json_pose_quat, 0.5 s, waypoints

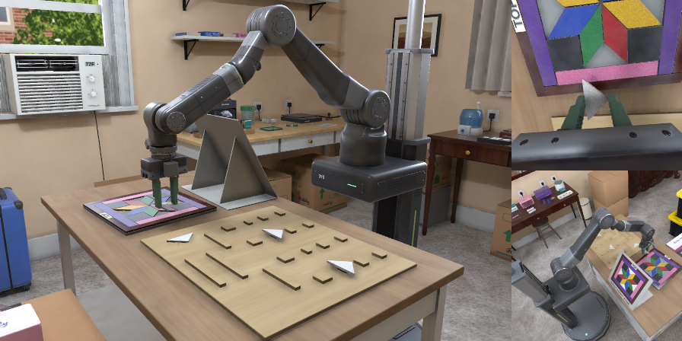R 706 -117 66, -1 0 -100, -100 -6 1, 36. Base. Camera 1174 888 428, -59 -77 -25, -80 60 0
{"arm": {"position": [0.706, -0.117, 0.066], "rotation": [0.000, 0.729, -0.685, -0.004], "gripper": 0.036}, "base": [0.000, 0.000, 0.000]}

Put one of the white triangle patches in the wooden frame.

{"arm": {"position": [0.758, -0.224, 0.050], "rotation": [-0.002, 0.733, -0.680, -0.002], "gripper": 0.032}}
